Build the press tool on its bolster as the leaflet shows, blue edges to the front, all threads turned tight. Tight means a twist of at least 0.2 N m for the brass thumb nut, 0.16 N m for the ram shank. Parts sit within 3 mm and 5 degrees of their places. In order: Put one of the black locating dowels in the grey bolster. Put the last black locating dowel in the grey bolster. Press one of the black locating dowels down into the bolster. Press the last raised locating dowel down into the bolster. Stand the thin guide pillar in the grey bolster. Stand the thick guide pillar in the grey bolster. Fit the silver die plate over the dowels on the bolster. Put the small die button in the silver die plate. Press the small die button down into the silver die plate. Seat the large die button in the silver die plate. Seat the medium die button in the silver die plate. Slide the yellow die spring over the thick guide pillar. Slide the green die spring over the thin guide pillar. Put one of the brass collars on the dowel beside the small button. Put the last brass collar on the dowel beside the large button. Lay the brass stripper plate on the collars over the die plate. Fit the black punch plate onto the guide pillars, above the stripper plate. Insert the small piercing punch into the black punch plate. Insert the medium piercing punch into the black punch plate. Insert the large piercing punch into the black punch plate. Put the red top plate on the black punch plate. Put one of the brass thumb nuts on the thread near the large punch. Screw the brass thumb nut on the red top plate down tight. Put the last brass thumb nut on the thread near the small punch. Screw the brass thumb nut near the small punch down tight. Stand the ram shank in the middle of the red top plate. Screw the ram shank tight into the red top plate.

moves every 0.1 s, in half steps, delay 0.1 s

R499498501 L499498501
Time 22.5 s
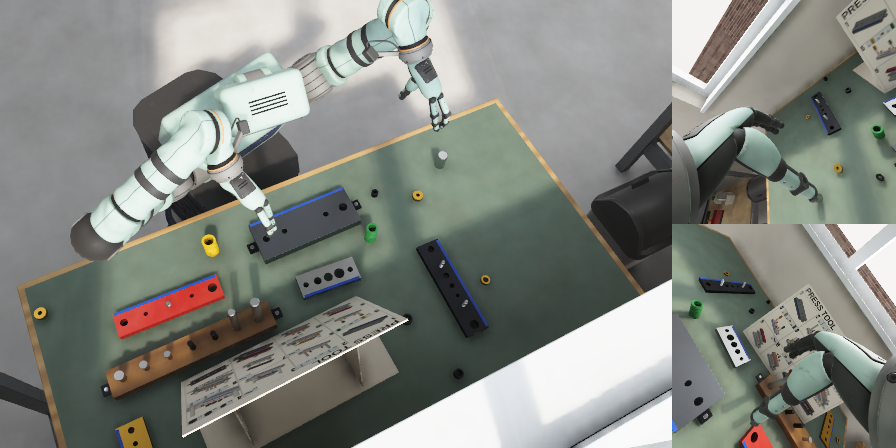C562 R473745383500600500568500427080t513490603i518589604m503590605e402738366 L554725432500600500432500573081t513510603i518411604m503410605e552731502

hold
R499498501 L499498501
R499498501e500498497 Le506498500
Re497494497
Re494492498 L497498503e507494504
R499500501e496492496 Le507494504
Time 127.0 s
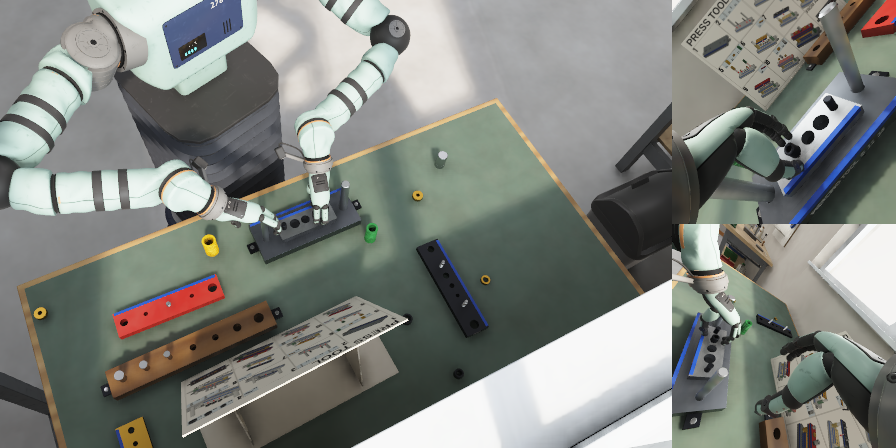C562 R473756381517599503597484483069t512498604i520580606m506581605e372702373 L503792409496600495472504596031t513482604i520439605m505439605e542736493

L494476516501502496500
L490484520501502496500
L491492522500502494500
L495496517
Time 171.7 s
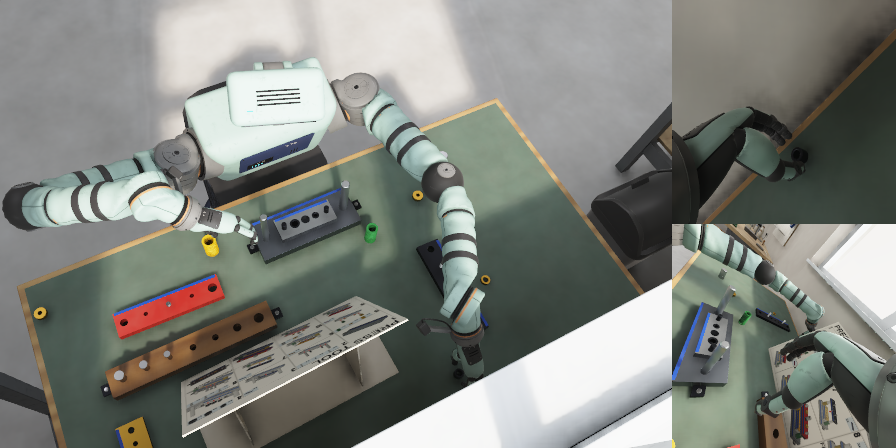C562 R462756376516599503597484483069t512498604i520580606m506581605e365744385 L581799319501600500456500590035t513484604i520437605m505437605e571762415

L500510506
L499500504
hold
hold
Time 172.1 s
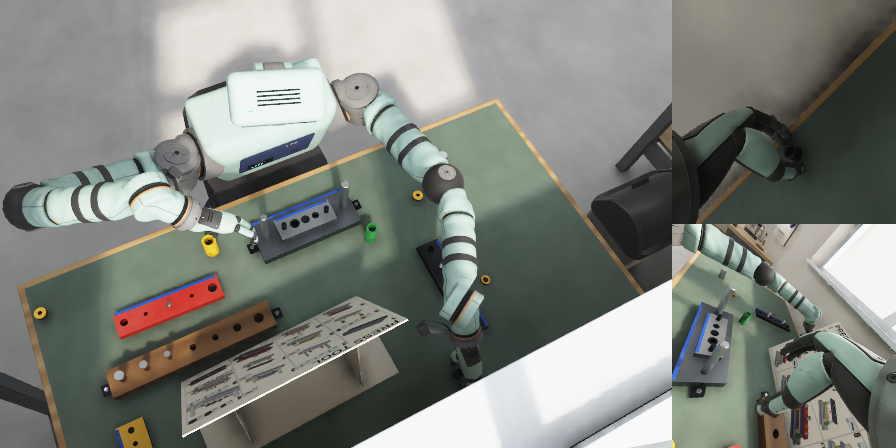C562 R462756376516599503597484483069t512498604i520580606m506581605e365744385 L581802319499600500456500590035t513484604i520437605m505437605e572764415

hold
Lt500495500i500505500m500505500
hold
Li500506500m500505500
Lt499496500i500506500m500505500
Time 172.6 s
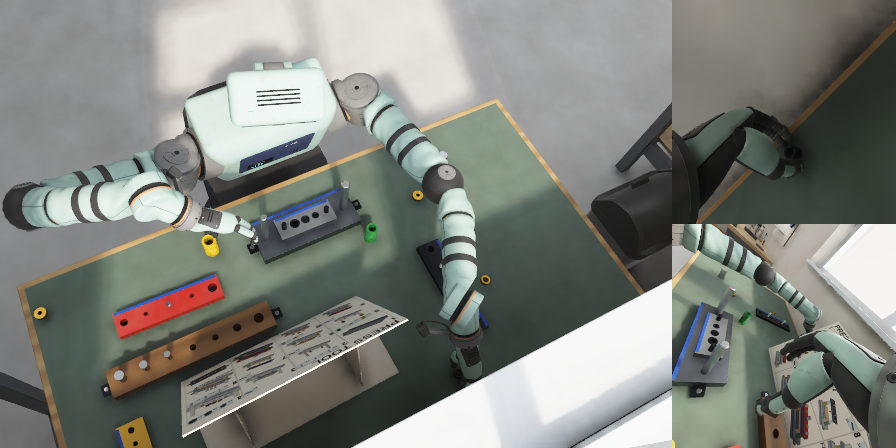C562 R462756376516599503597484483069t512498604i520580606m506581605e365744385 L581802319499600500456500590027t513480604i520441606m505441605e572764415

Li500506500m500505500
Lt500496500i500506500m500505500
Lt500496500i500506500m500505500
Lt500496500i500506500m500505500
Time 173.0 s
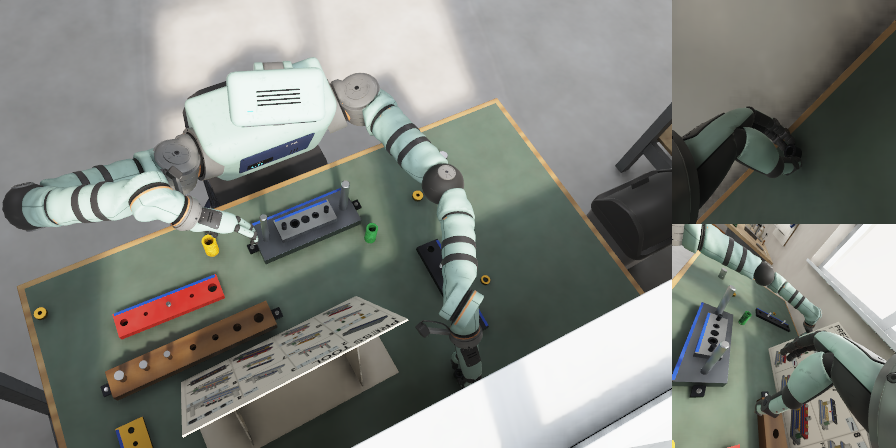C562 R462756376516599503597484483069t512498604i520580606m506581605e365744385 L581802319499600500456500590017t513477604i520448606m505447605e572764415

Lt500499500i500502500m500501500
Lt501494499i499503499m500502499
Lt501488497i499505498m500504498
Lt502485495i499506497m500505497
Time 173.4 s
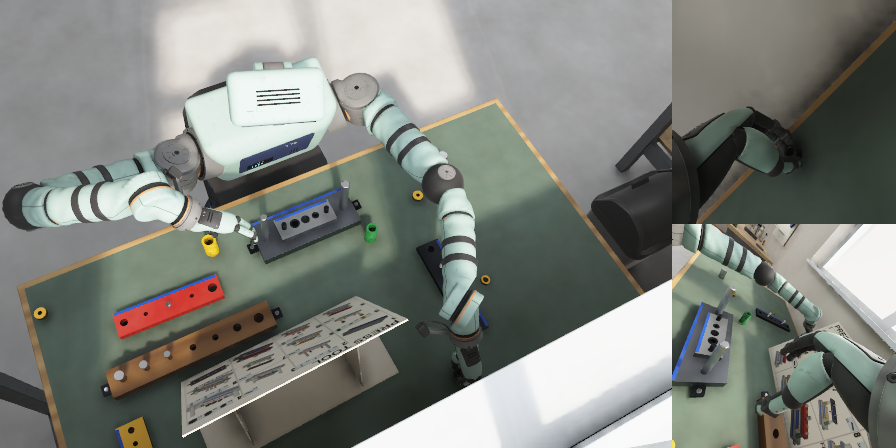C562 R462756376516599503597484483069t512498604i520580606m506581605e365744385 L581802319499600500456500590015t513476605i520450606m505448605e572764415

hold
Lt501486495i498508497m499508497
Lt501487496
hold
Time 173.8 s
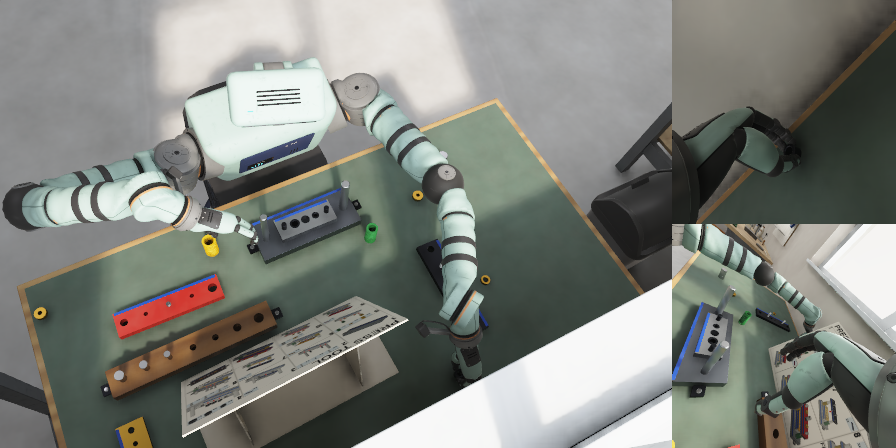C562 R462756376516599503597484483069t512498604i520580606m506581605e365744385 L581802319499600500456500590012t513474604i520450605m505448605e572764415

hold
L500478506
L496456510e497474500
L485438532e520462520
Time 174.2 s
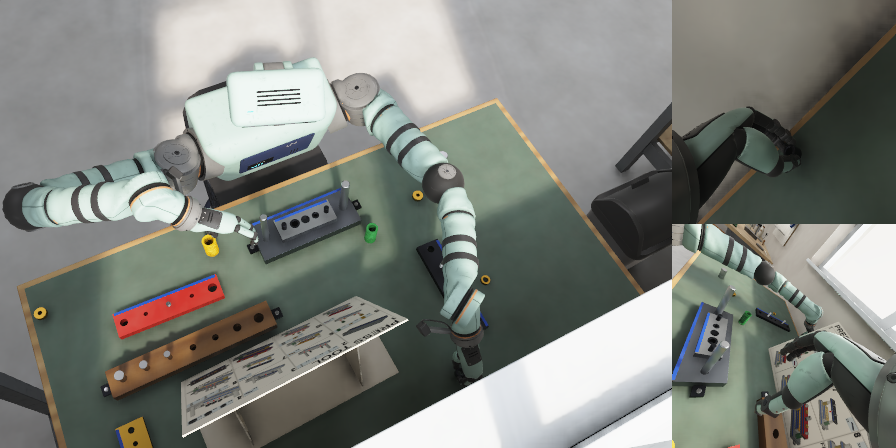C562 R462756375516599503597484483069t512498604i520580606m506581605e365744385 L581799319499600500456500590012t513475604i520451605m505449605e572763415

L475426558
L467420577
L460424588
L457422591
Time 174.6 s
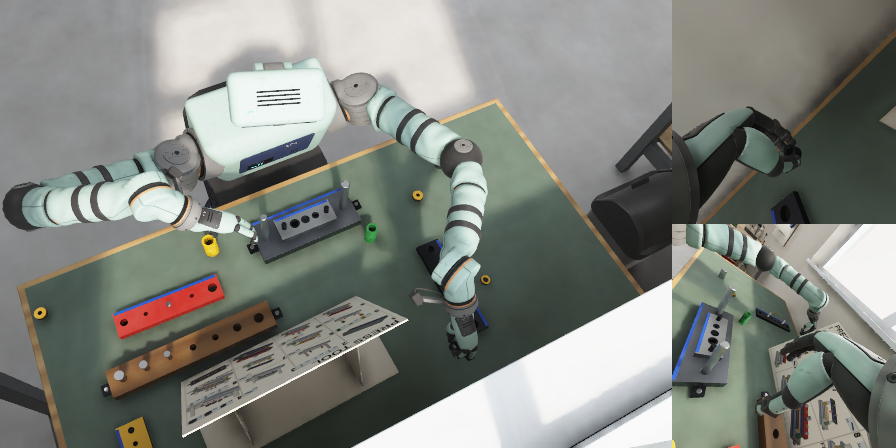C562 R462756376516599503597484483069t512498604i520580606m506581605e365744385 L575784332500600499456501590012t513475604i520451605m505449605e580753424

L457426588
L462434579
L469442569
L478458550
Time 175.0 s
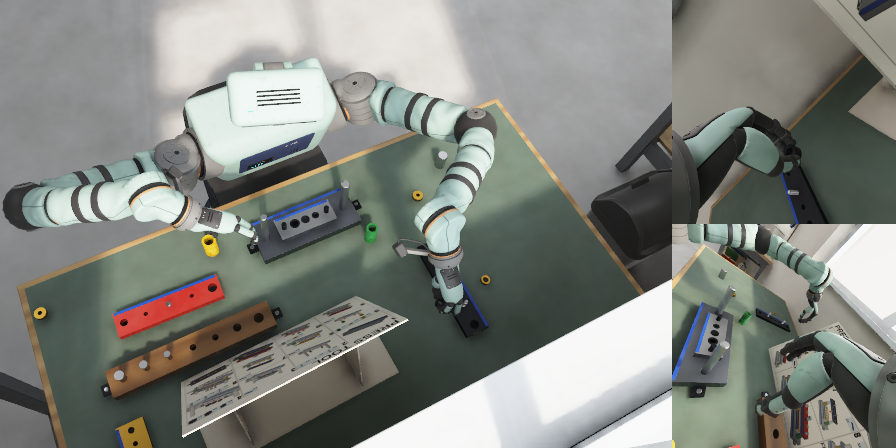C562 R462756376516599503597484483069t512498604i520580606m506581605e365744385 L566769350500600499456501590012t513475604i520451605m505449605e587744436

L488474529
L494486513
hold
L500496503
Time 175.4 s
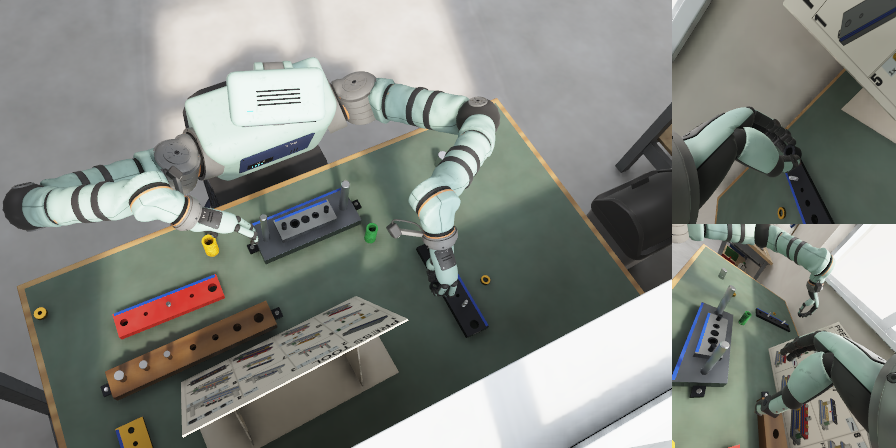C562 R462756376516599503597484483069t512498604i520580606m506581605e365745385 L563765355500600500456500590012t513475604i520451605m505449605e587740440

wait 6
R500498503
L501498501e497496497
R500498503e497488503 Le496490499
R500498503e496478507 L500498503e497488500
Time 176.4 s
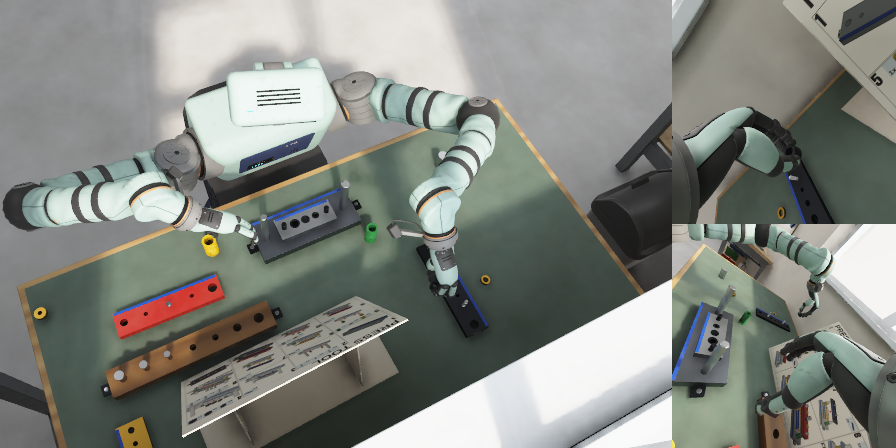C562 R462756376516599503597484483069t512498604i520580606m506581605e365744385 L564765355499600500456500590012t513475604i520451605m505449605e587739441

R499500501e495472509 L499500504500500500500e497486500
Re495470509 Le494484500
Re495466509 Le494482500
Re495462509 Le493480502
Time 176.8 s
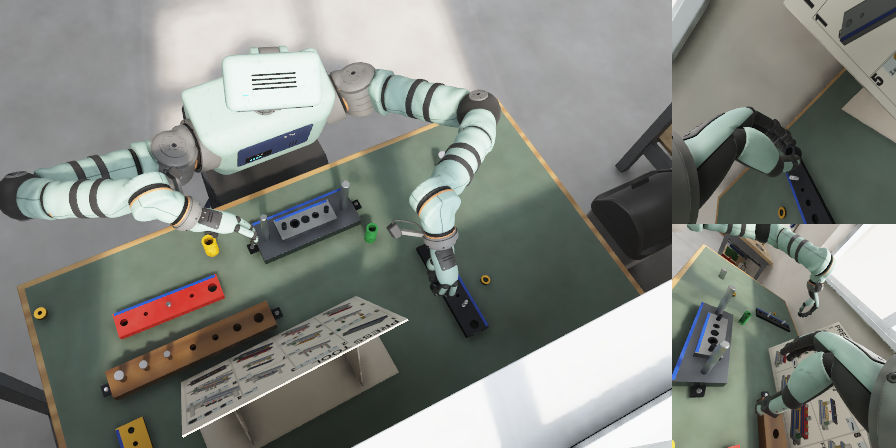C562 R462756376516599503597484483069t512498604i520580606m506581605e363738388 L564765355500600500456500590012t513475604i520451605m505449605e587735442

Re496458507 Le493478502
Re498458506 Le493478502
Re497458503 Le492476503
Re499458501 Le490476502
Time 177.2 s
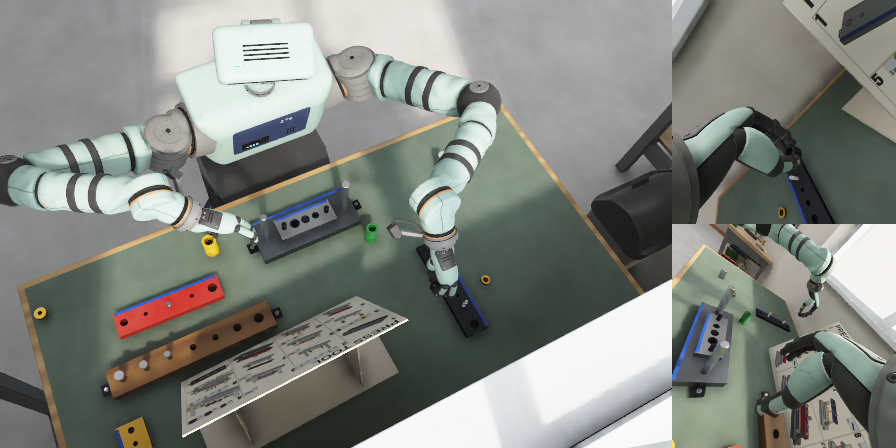C562 R462756375516599504597484483069t512498604i520580606m506581605e361729391 L564765355500600500456500590012t513475604i520451605m505449605e585729443

R500498503e500458500 Le490476502
Re501462499 Le490478502
Re503466497 Le490478502
Re501470496 L500498503e490480499
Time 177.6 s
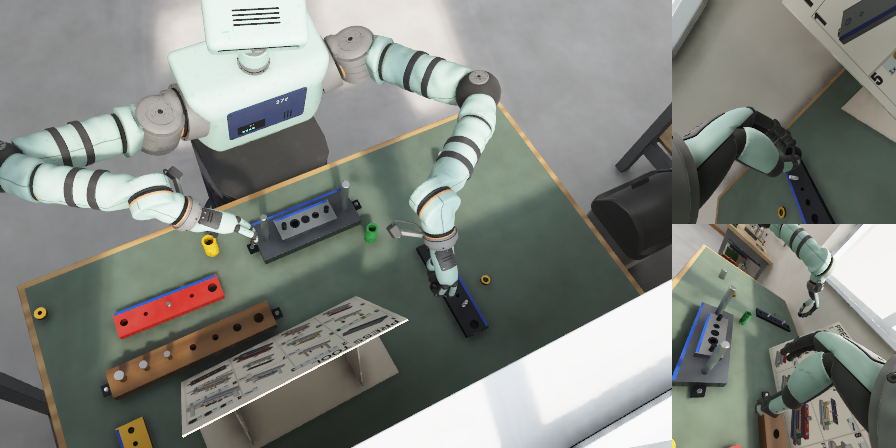C562 R462756376517599503597484483069t512498604i520580606m506581605e361720392 L564765355500600500456500590012t513475604i520451605m505449605e584723445

Re502472494 L500496503t500486496e492482501
R500496503e504476496 Le492484501
Re504480496 L500496503e493488499
R500496503e502486494 Le493492499
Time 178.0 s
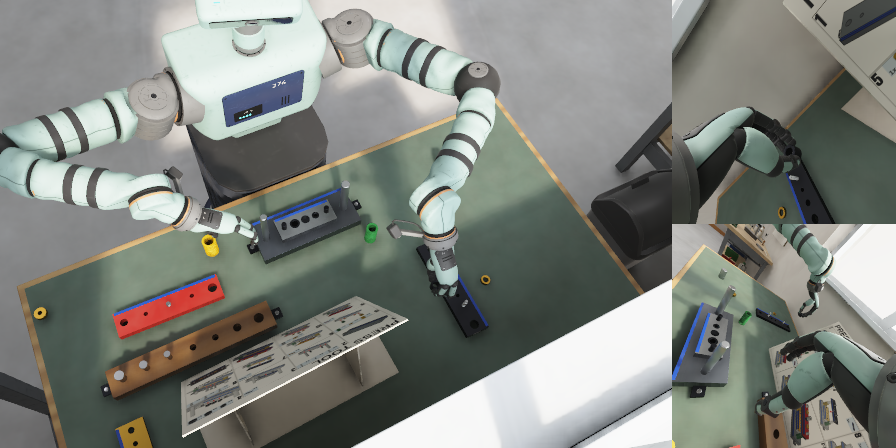C562 R462756376516599504597484483069t512498604i520580606m506581605e361713392 L563765355500600500456499590012t512475604i520451605m505449605e582718446

R500494503e504488496
Re503492497 L500494503
R500494503 L500494503
hold
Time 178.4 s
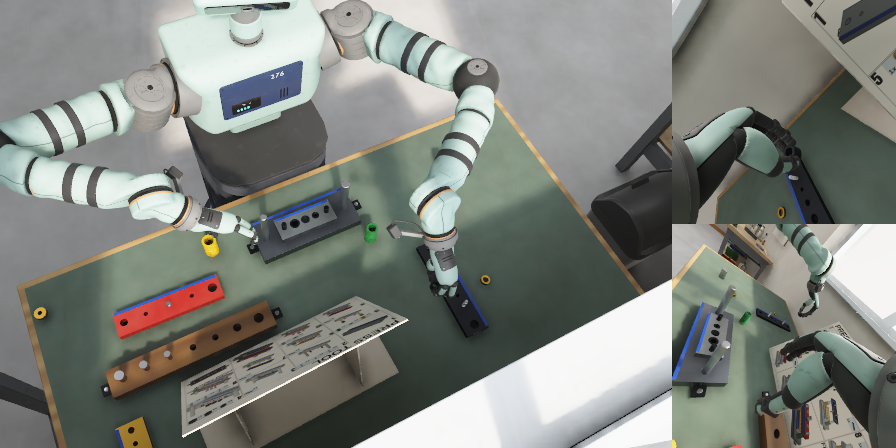C562 R462756376516599504597484483069t512498604i520580606m506581605e361710391 L564765355500600500456499590012t511475604i520451605m505449605e581717446

hold
hold
hold
B498498500
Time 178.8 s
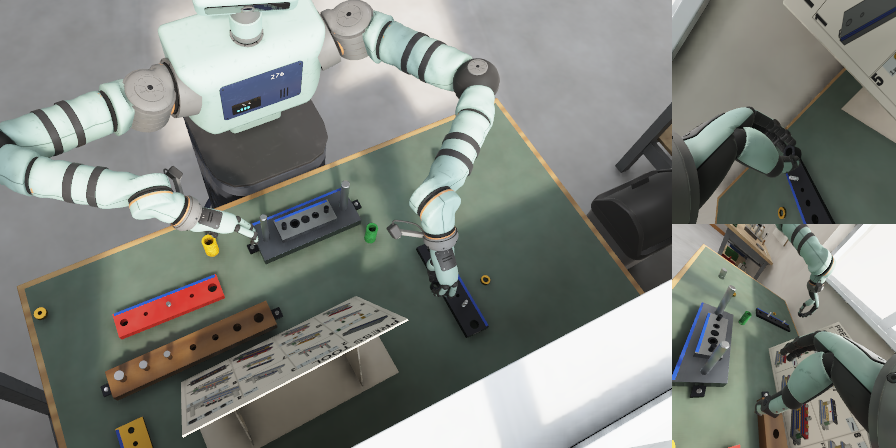C562 R462756376516599503597484483069t512498604i520580606m506581605e361710391 L564765355500600500456499590012t511475604i520451605m505449605e581717446

B493491500
B486481500
R489496504 B479471500
B473463500
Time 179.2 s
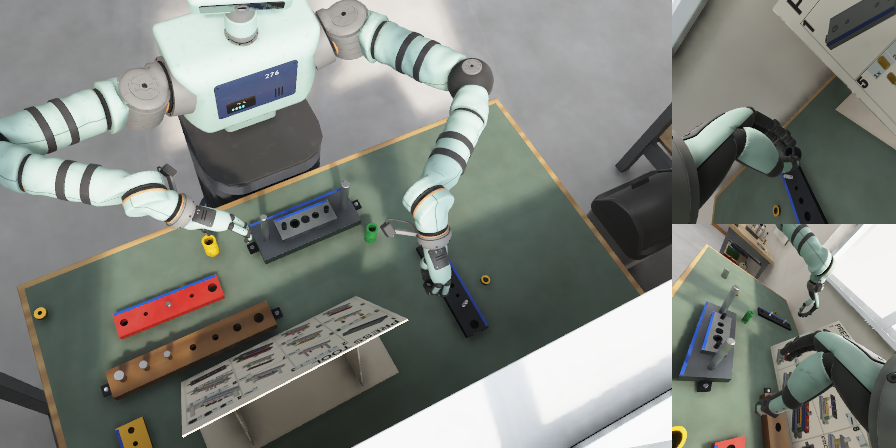C562 R457756377516599503597485483069t512498604i520580606m506581605e355710393 L558765356499600500456499590012t511475604i520451605m505449605e576717447

Lt502485496i499507498 B468457500
B464453500
B463451500
B464450500
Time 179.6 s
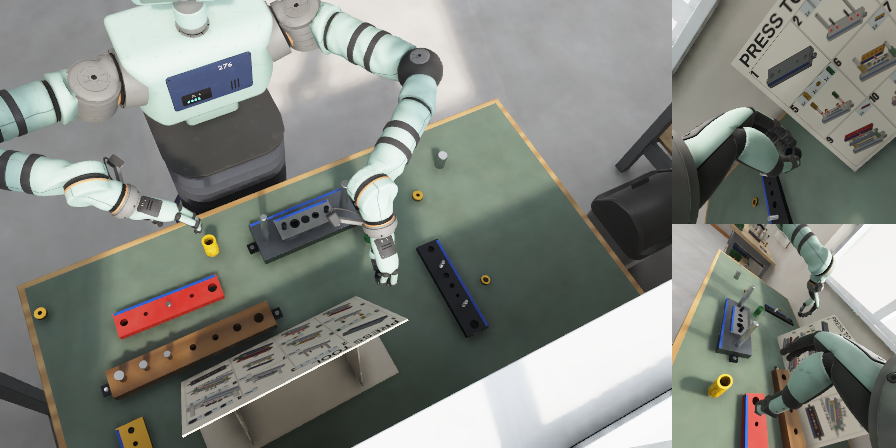C562 R431756382516599503597484483069t512498604i520580606m506581605e333710397 L532764361500600500456500590012t512475604i520451606m505449605e553716451

B465453500
B468458500
B473464500
B479471500
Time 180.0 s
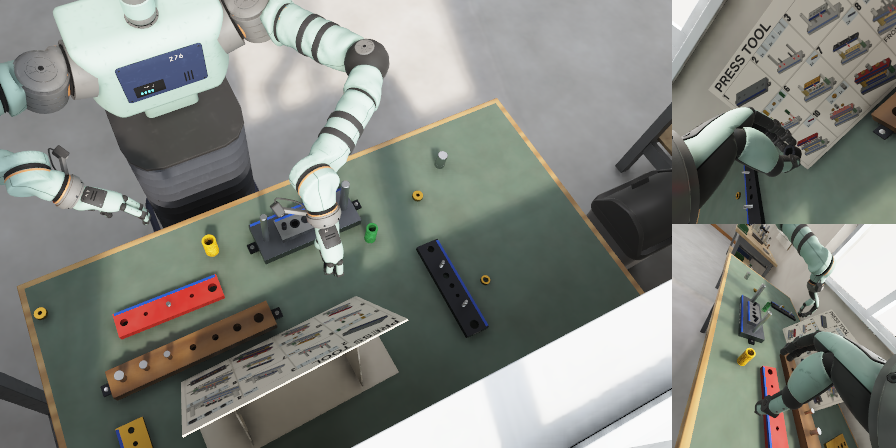C562 R405756386517599503597484483069t512498604i520580606m506581605e307710401 L507764365500600500456500590012t512475604i520451606m505449605e527717456

B486481500
B493491500
hold
Lt503486496
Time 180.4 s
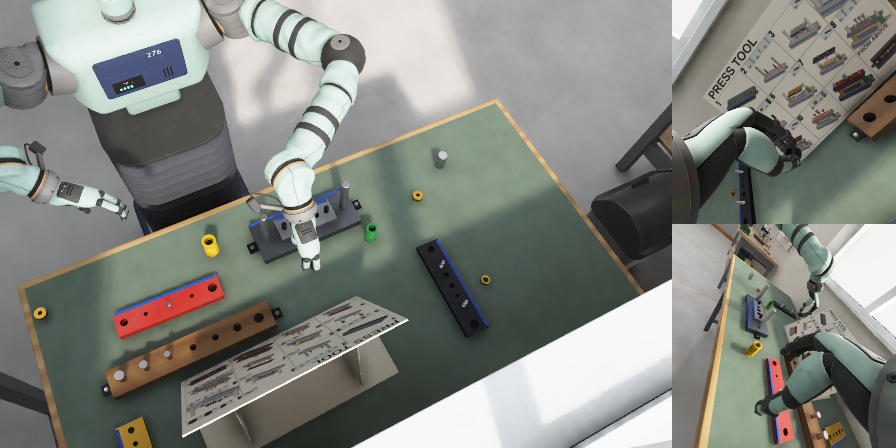C562 R397756388517599503597484483069t512498604i520580606m506581605e297710403 L498764367500600500456500590012t512475604i520451606m505449605e516717458

hold
hold
hold
hold
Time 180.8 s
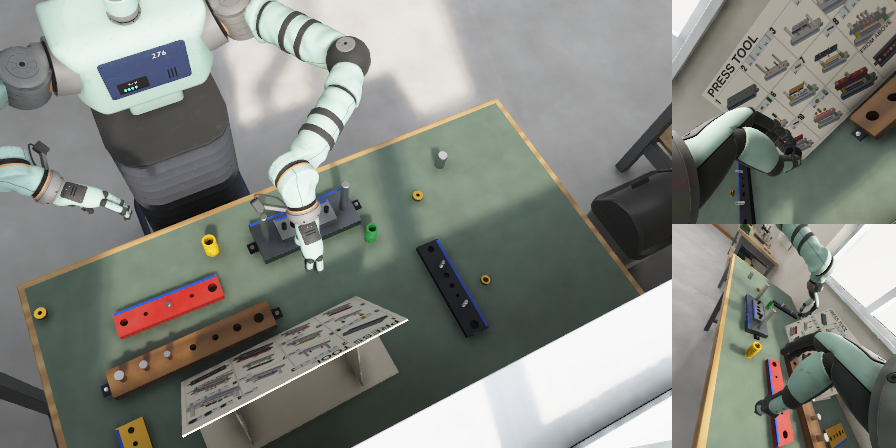C562 R398756388516599503597484483069t512498604i520580606m506581605e296710404 L499765367499600500456500590012t513475605i520451606m505449605e517717458

hold
hold
hold
L500504521500504500500
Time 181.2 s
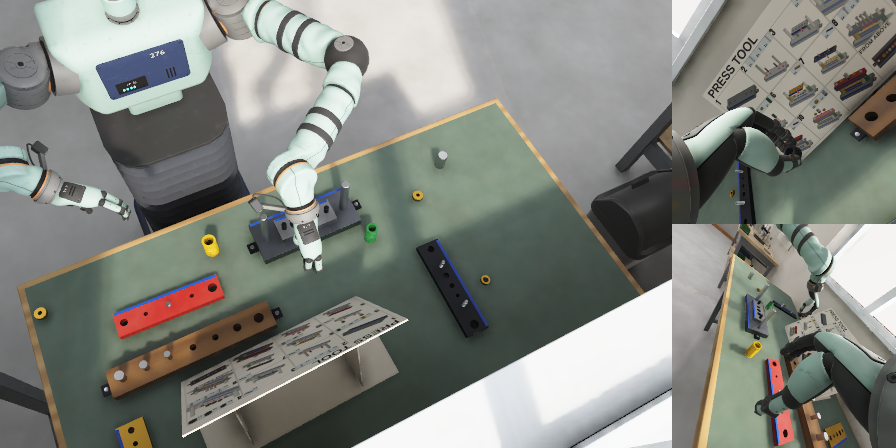C562 R398756387516599503597484483069t512498604i520580606m506581605e296710403 L499765367500600500456500590012t513475605i520451606m505449605e516717458

L497512543500508500500
L496526571500516500500
L496538595500522500500
L497544606499524501500
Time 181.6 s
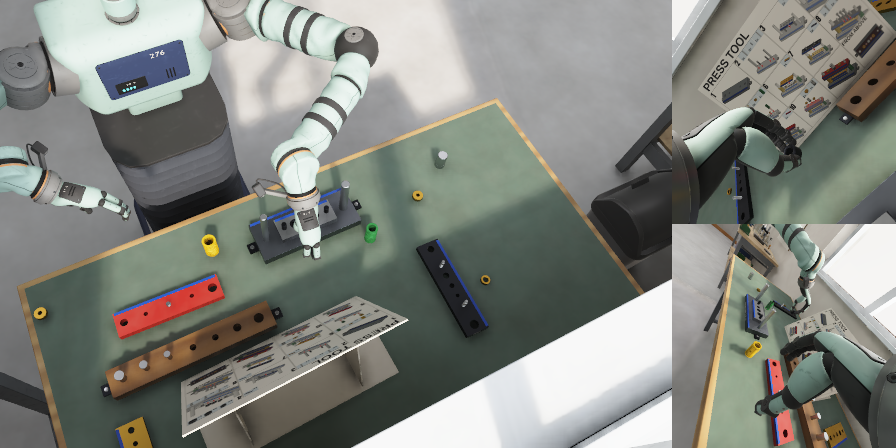C562 R397756387517599503597484483069t512498604i520580606m506581605e296710404 L498769378500600500464500593012t513475605i520451606m505449605e522718465

L495546608501524501500
L494544601501522501500
L493544587501520501500
L497548558501518501500
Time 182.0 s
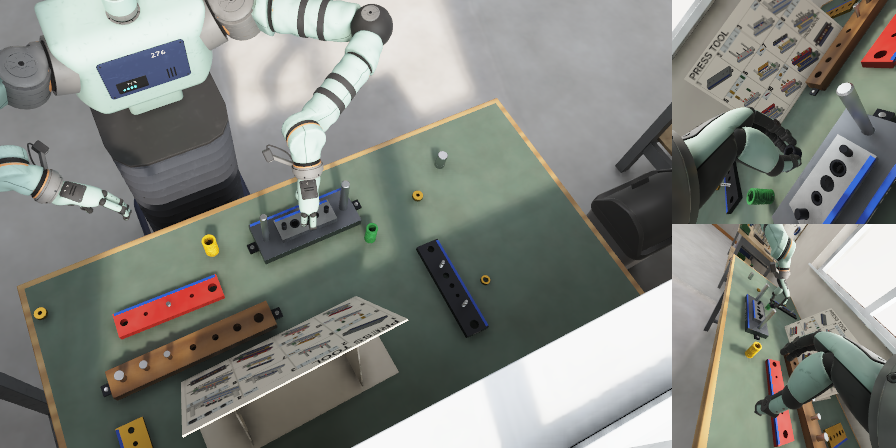C562 R398756388516599503597484483069t512498604i520580606m506581605e296710403 L497780400500600499481501598012t513475605i520451606m505449605e530721485

L499550531501514501500
L499540513
L499526504
L499510501500502500500
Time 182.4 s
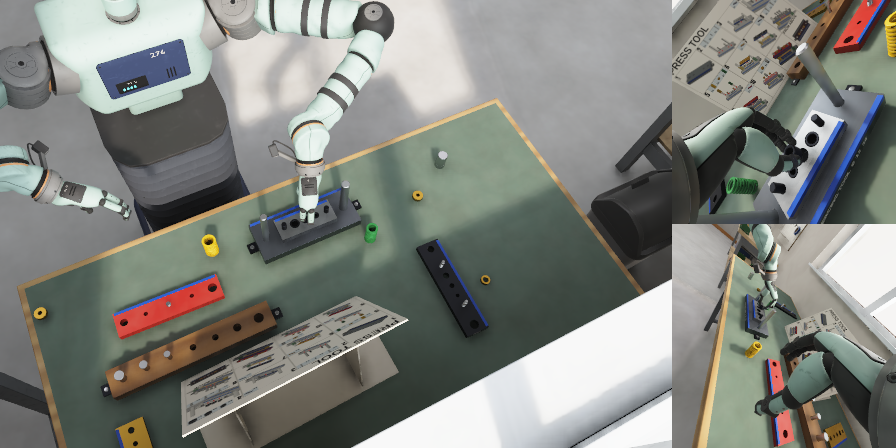C562 R398756388516599503597484483069t512498604i520580606m506581605e296710403 L497790406499600500489500599012t513475605i520451606m505449605e532725491

Lt501485495i498508497
hold
hold
L500498503
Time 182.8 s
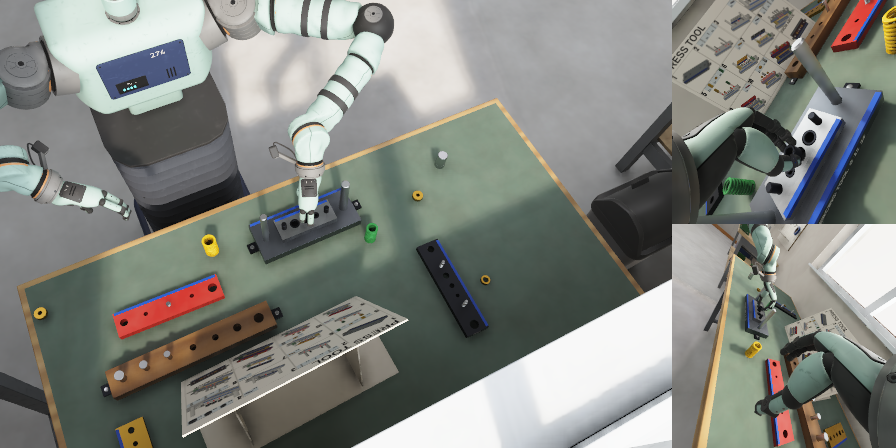C562 R398756388516599503597484483069t512498604i520580606m506581605e296710403 L497791406499600500489500599012t513475604i520451606m505449605e532726491

hold
hold
L499496501
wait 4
L499498501
hold
hold
L497496500497500497500
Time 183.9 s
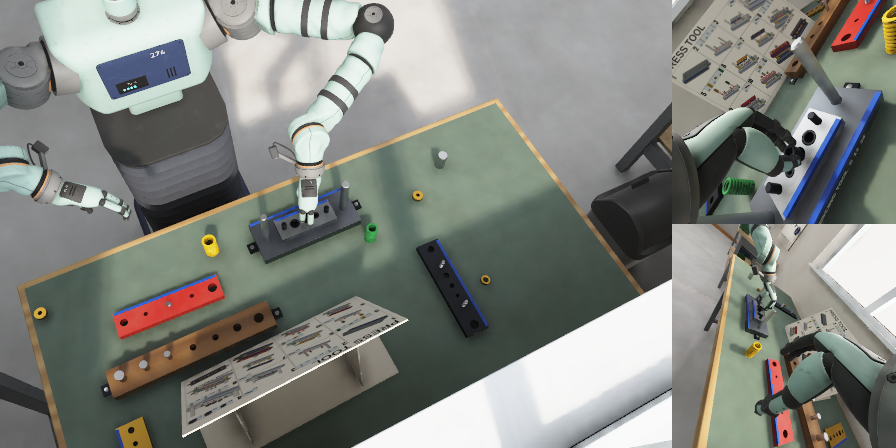C562 R398756388516599503597484483069t512498604i520580606m506581605e296710403 L497791406499600500489500599012t513475604i520451606m505449605e532726491

L494496500
L494496500499500499500
L496498502499500499500
L499502501
